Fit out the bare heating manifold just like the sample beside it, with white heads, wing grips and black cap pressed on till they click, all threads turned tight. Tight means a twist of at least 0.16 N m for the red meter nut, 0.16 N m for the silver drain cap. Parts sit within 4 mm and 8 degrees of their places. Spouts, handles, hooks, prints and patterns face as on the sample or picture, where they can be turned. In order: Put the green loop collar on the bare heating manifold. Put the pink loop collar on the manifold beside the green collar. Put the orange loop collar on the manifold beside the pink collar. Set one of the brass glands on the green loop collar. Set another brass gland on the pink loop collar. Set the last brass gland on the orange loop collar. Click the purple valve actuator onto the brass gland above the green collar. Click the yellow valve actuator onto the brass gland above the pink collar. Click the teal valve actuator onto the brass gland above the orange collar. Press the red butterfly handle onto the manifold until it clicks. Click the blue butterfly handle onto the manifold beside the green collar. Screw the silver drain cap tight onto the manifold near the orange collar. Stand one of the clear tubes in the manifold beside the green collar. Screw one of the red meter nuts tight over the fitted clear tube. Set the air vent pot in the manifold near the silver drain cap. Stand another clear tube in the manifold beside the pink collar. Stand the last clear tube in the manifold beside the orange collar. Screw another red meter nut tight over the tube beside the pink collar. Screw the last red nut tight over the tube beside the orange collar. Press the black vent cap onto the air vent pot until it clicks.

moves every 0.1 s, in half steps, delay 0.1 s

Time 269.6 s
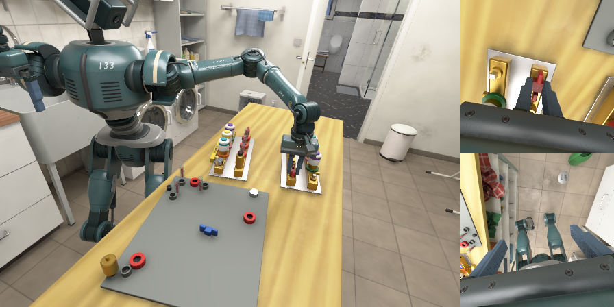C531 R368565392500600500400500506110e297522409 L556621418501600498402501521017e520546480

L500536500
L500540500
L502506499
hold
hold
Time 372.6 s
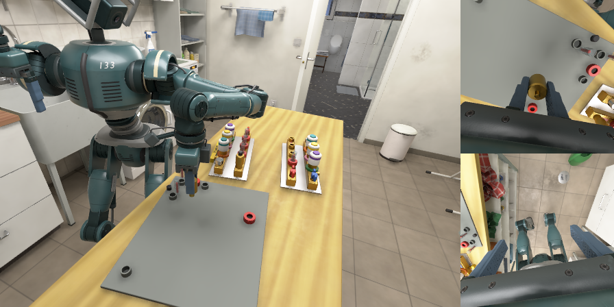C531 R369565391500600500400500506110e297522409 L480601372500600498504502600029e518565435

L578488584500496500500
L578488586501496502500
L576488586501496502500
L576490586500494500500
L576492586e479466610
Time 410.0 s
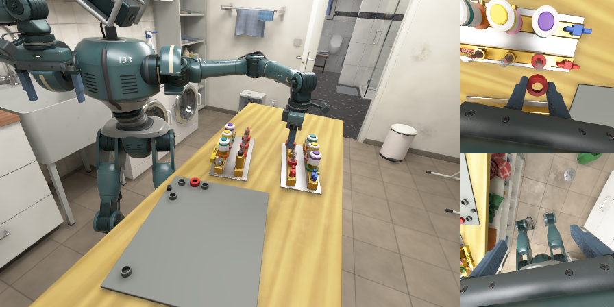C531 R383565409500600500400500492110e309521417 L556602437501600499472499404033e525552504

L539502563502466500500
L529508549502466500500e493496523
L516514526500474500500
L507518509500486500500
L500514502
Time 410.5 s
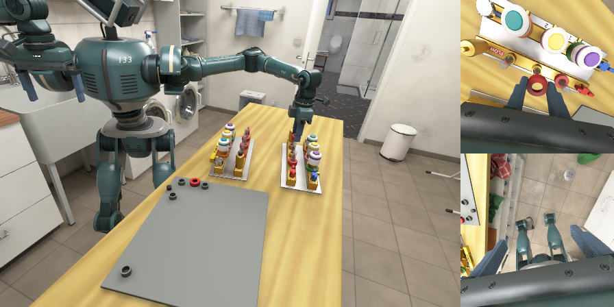C531 R383565409500600500400500492110e309521417 L563604450500600499499499400033e522549513

hold
L500500500500500500500
hold
hold
L500504498
L500508498
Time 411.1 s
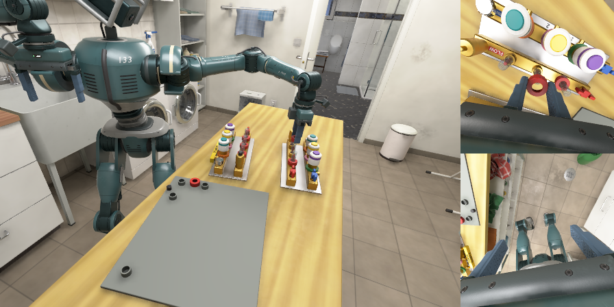C531 R383565409500600500400500492110e309521417 L563605450500600499500499400033e522549513

L500510500
L500512500
L498512500
L498510500
L500510500
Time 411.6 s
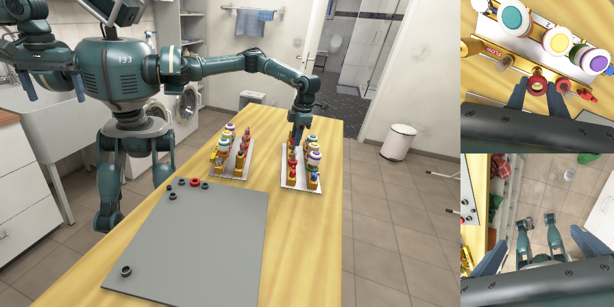C531 R383565409500600500400500492110e309521417 L563608450500600499500499400033e522549512

L502510500
L500512500
L500512500
L500510500
L500510500
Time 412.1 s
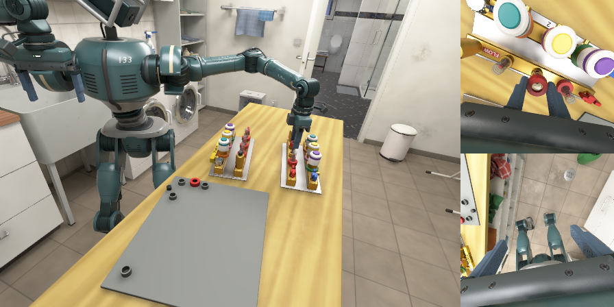C531 R383565409500600500400500492110e309521417 L563611450500600499500499400033e522549512

L500512500
L500512500
L500510500
L500510500
L500512500
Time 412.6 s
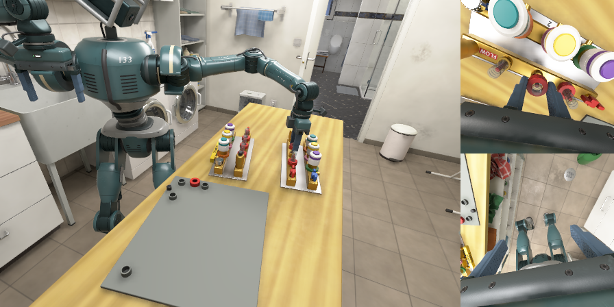C531 R383565409500600500400500492110e309521417 L563614450500600499500499400033e523549512

L500512500
L500510500
L500510500
L500512500
L500512500
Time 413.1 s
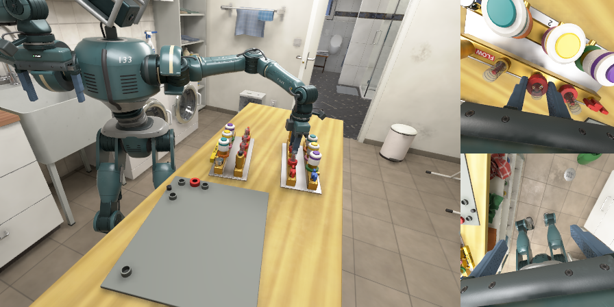C531 R382565409500600500400500492110e309521417 L563617450500600499500499400033e523549511

L500510500
L500510500
L500510500
L500514500
L502502500
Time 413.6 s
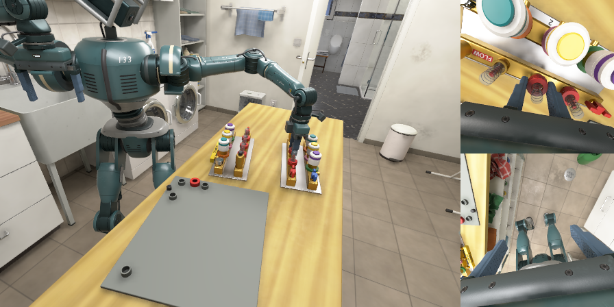C531 R382565409500600500400500492110e309521417 L563619450500600499500499400033e523550511

L500502500
hold
hold
hold
hold
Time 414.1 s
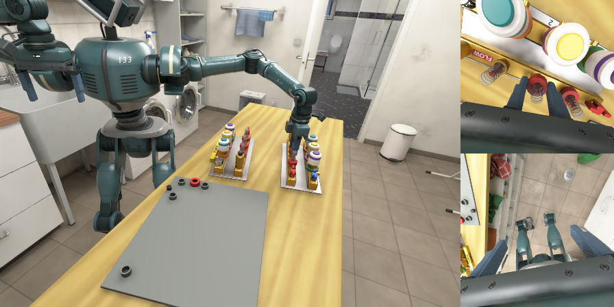C531 R382565409500600500400500492110e309522417 L563619450500600499500499400033e523549511

L500494500
L500484500
L500474500
L500470500
L500470500
L500470500
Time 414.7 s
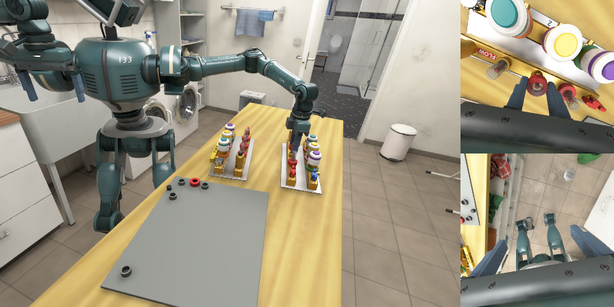C531 R382565409500600500400500492110e309521417 L563614450500600499500499400033e523549512

L500470500
L500470498
L500476498
L500482500
L500490500
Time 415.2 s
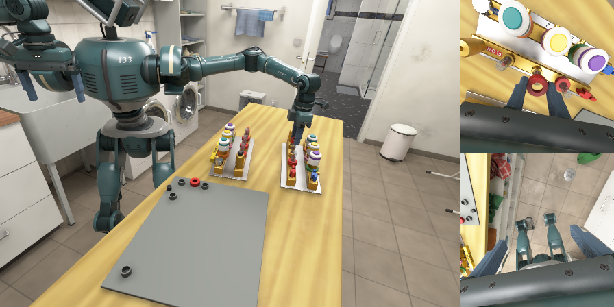C531 R382565409500600500400500492110e309521417 L563607450500600499500499400033e522548512

hold
hold
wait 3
L500502502
hold
hold
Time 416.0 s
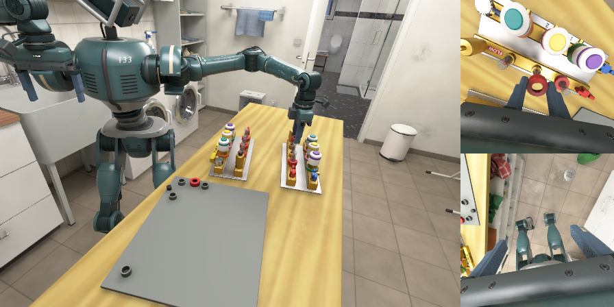C531 R383565409500600500400500492110e309521417 L563606450500600499500499400033e522548512

hold
L500502500
L500506500
L500510500
L498510500
L498510500
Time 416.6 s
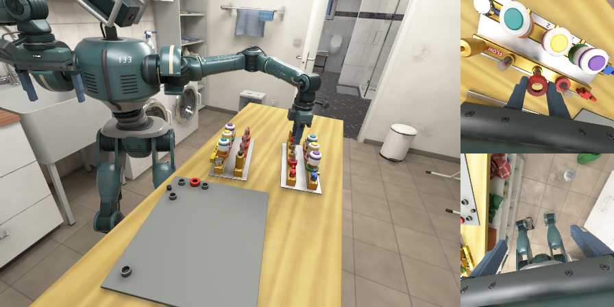C531 R383565409500600500400500492110e309521417 L563607450500600499500499400033e522548512

L500512500
L502512500
L500512500
L500510500
L500510500
